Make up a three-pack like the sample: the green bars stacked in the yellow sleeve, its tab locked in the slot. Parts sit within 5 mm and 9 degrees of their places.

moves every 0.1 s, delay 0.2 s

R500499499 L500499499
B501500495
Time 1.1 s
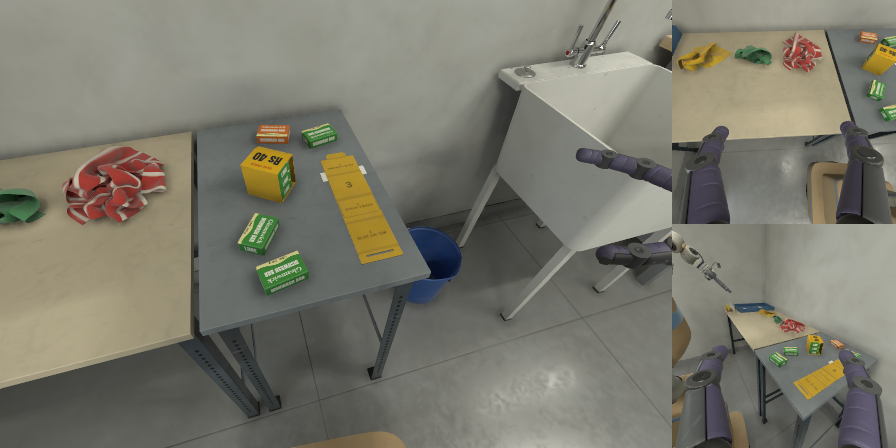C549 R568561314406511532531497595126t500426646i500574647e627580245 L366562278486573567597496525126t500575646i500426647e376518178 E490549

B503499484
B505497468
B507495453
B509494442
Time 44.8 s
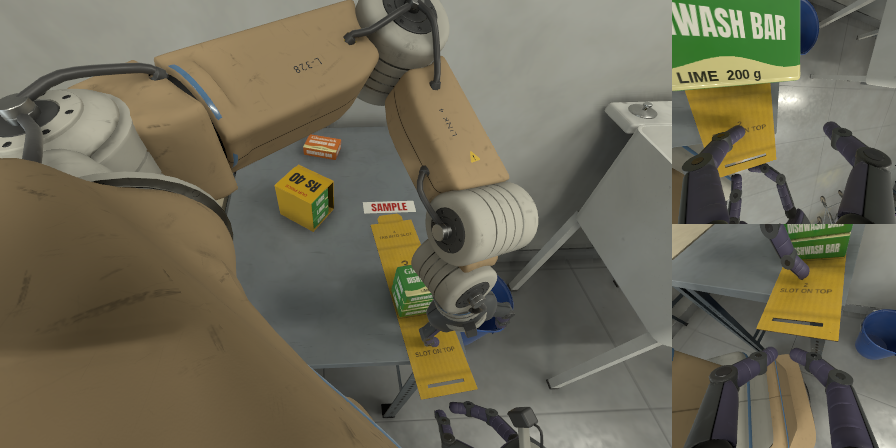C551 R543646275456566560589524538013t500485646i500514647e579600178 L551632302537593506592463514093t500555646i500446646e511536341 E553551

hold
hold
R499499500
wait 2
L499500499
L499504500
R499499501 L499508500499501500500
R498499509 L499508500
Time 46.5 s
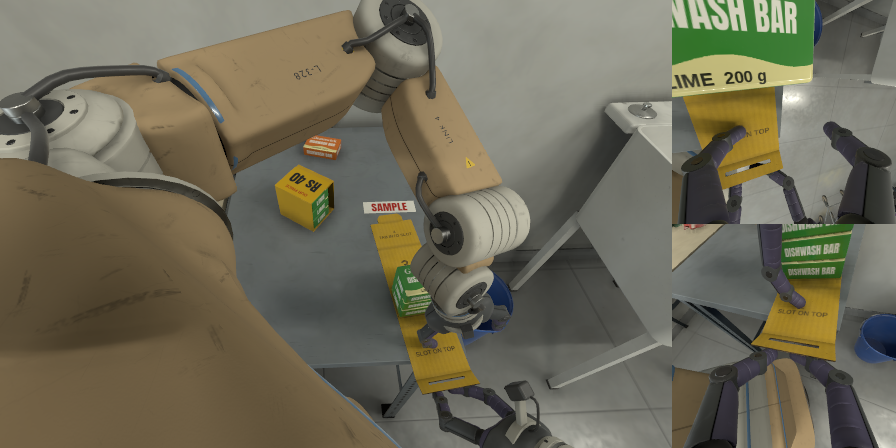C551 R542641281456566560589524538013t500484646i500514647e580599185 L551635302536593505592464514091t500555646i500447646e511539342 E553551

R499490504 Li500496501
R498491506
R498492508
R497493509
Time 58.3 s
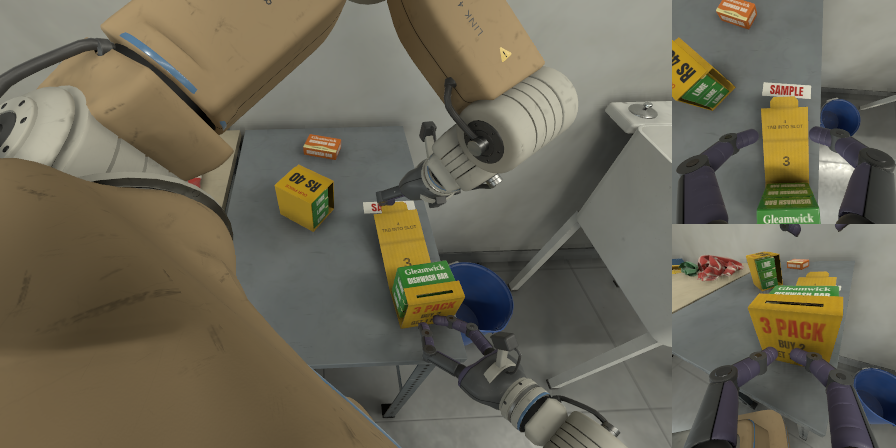C551 R539633305453541578588515545014t500484646i500515647e572601195 L532609355492586550599500515055t500535635i500464636e506512340 E553551

L498509511491479484500t500490496
L497511514488471480500i500505498
L497511514485466478500
L497510513484465479500e455522530
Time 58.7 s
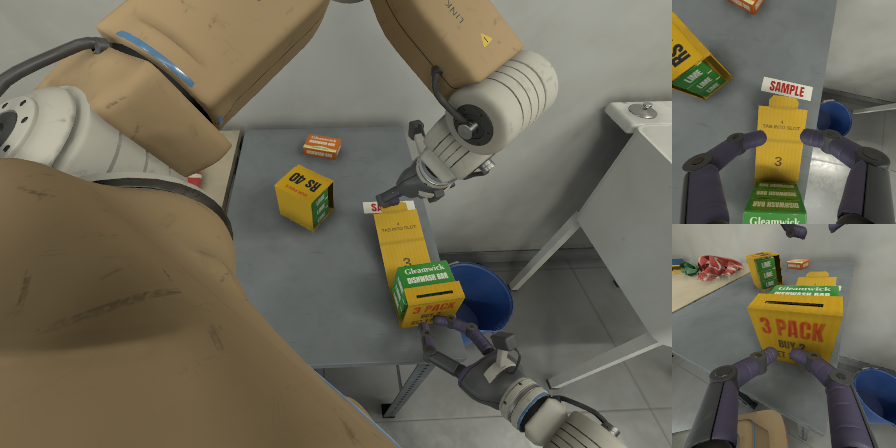C551 R539633305453541578588515545013t500484646i500515647e572601195 L532612357495590543594490531033t500524630i500475631e500514346 E553551

L497509512483464482500
L496509512481463485500
L497510512480463487500
L498511512479464489500
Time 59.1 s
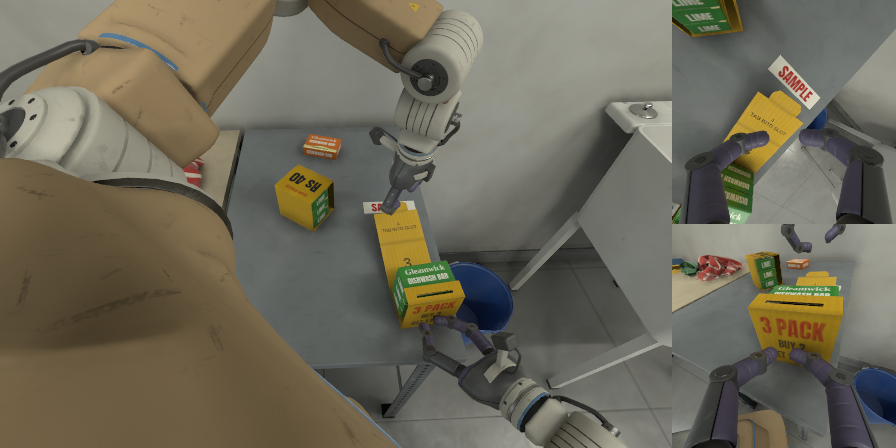C551 R539633305454541578588515544014t500484646i500515647e572601194 L531617363507598521561479577030t500524630i500477631e482521358 E553551

L498512511479465491500
L498515511479466494500
L498516508484475496500
L499517503492487498500
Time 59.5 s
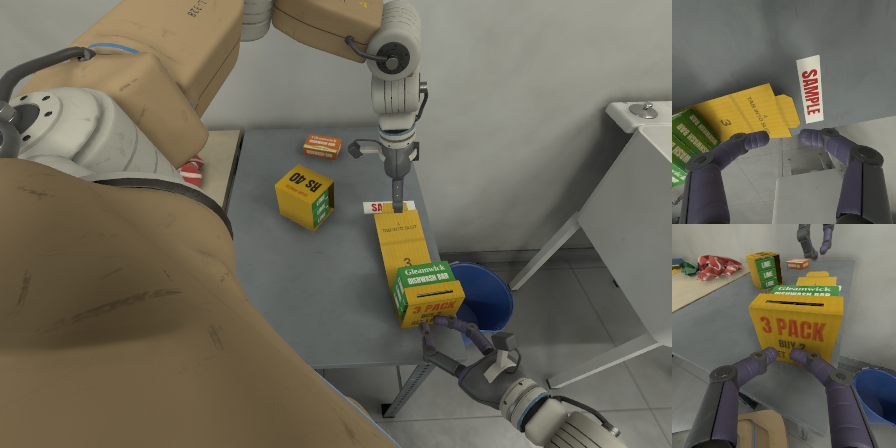C551 R539633305453541578588515544014t500484646i500515647e572601194 L531623368518598496508502600030t500524630i500477631e469530363 E553551

L500517499497496499500
L501516496
L501513492502500500500
L501508489504500501500
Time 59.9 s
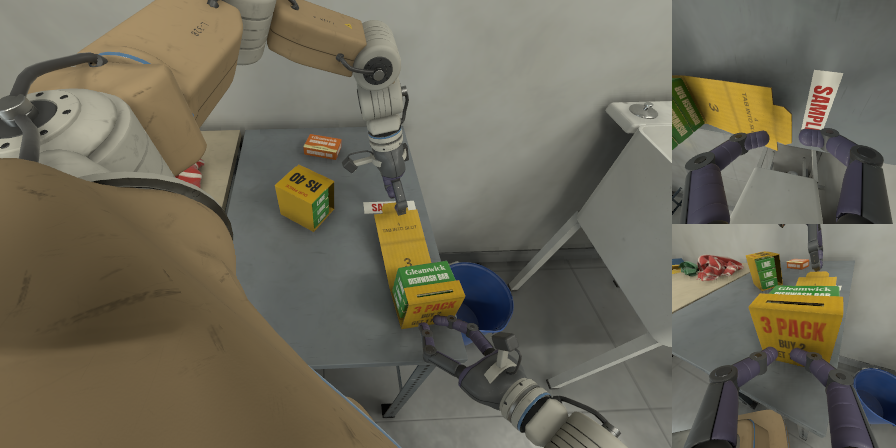C551 R539633305453541578588515544014t500484646i500515647e572601194 L530630370523596486485518597030t500524630i500477631e468537363 E553551

L501505489511500502500
L500507491522500504500e512497498
L500508494525500504500e518497497
L500506498518500502500
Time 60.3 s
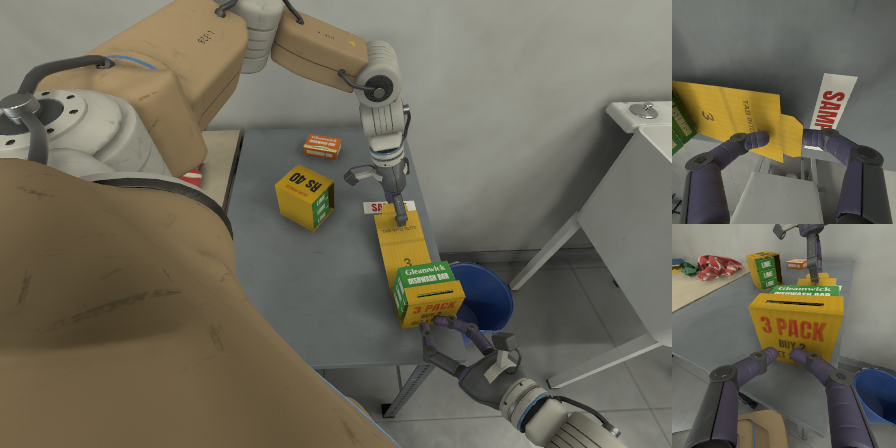C551 R539633305453541578588515544014t500484646i500515647e572601194 L531635367522597493485511598030t500524630i500477630e469539363 E553551

Ri500501500 L500506500512500501500t500498499i500499501
L499507501508500501500
L499506499506500501500t500499498i500502500
L500505497507500501500t500497498i500505499
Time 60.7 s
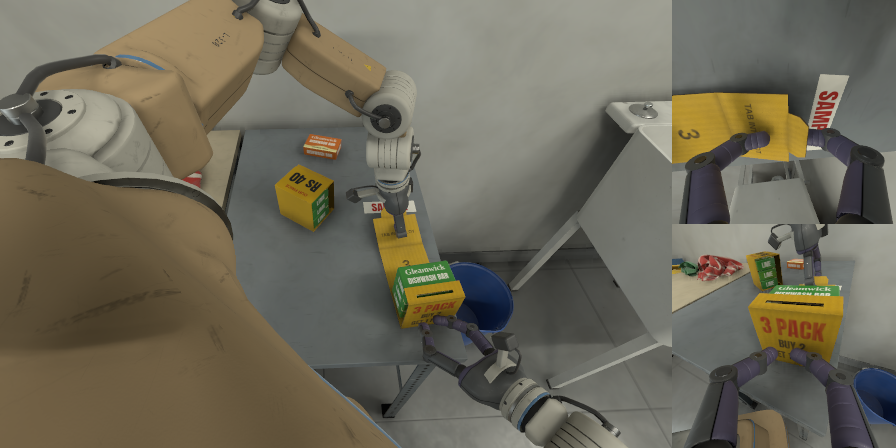C551 R539633305453541578588515544014t500484646i500515647e572601195 L531639367518596519485483597031t500525631i500478630e475539362 E553551

L500502494507500501500t500498498i500504499
L501498492506500501500i500503500
L501497491t500498499i500501501
L501498491500500500500t500499500i500499502
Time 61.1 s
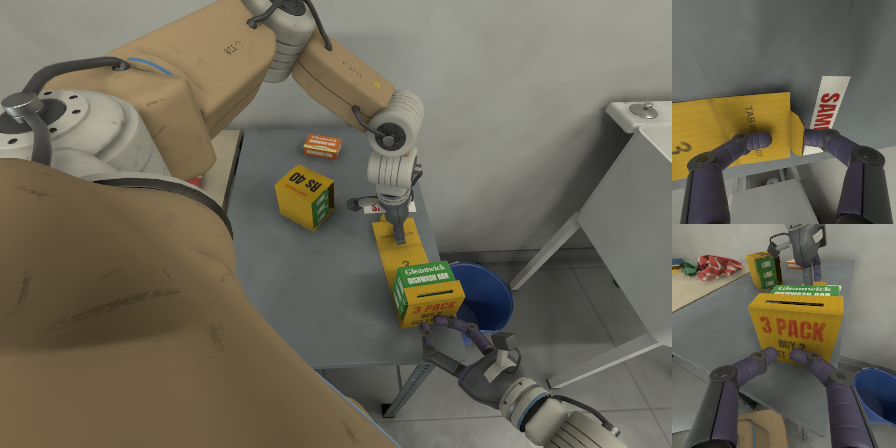C551 R539633305453541578588515544014t500484646i500515646e572601194 L531641366517594528485474595027t500524630i500481629e478541361 E553551

L501499492496500500500i500498501
L501500492492500499500
L501501493488500498500
L500501493484500497500i500497501
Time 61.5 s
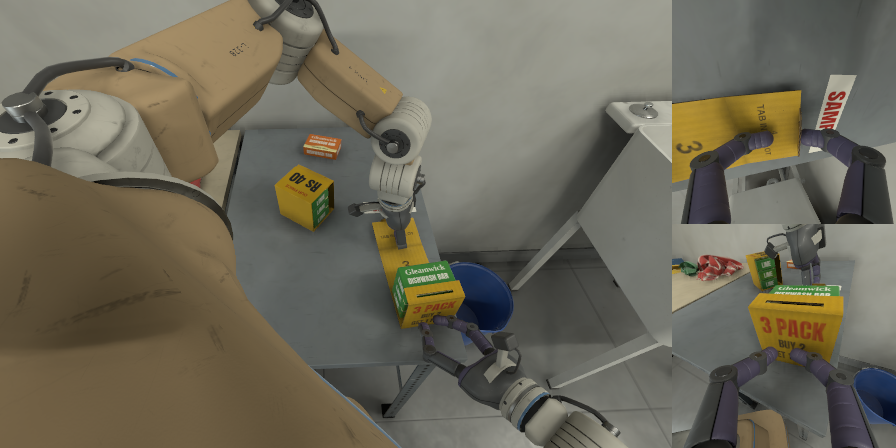C551 R539633305453541578588515544014t500484646i500515646e572601194 L531641363517594528485474595027t500524630i500481630e480541360 E553551

L500501495483501497500i500497501
L500500496488501498500
Ri500501501
Lt500496499
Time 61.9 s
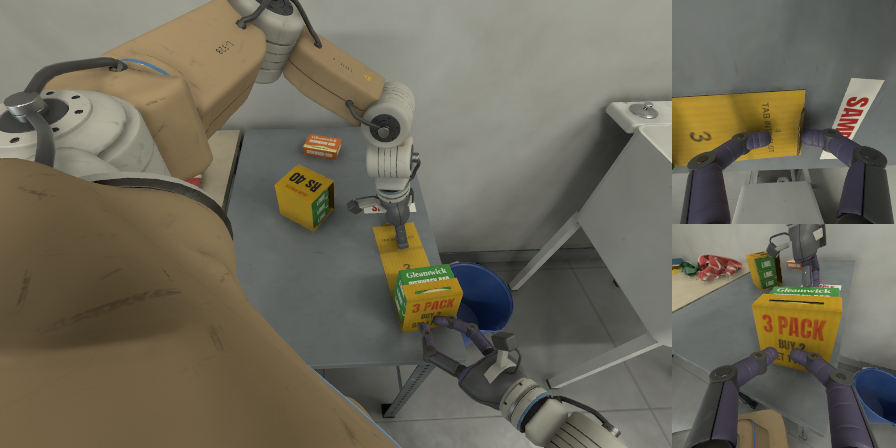C551 R539633305453541578588515544013t500484646i500515646e572601194 L532642361520598508485495599031t500526631i500479630e474542362 E553551

L500499498
L500498499
Lt500496499
Ri500502501
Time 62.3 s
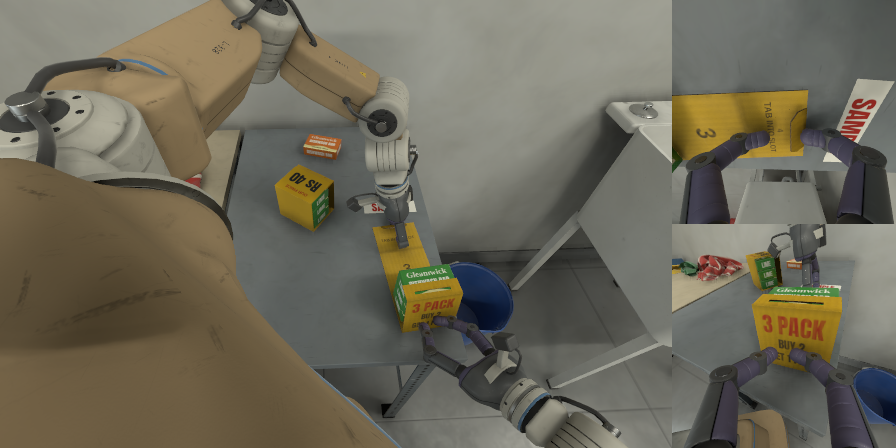C551 R539633305453541578588515544013t500484646i500514646e572601194 L532642360520598504485499599031t500525630i500477631e473542362 E553551

hold
hold
L499500498496500499500
L500502497492500499500t500498500
L500502497493500499500
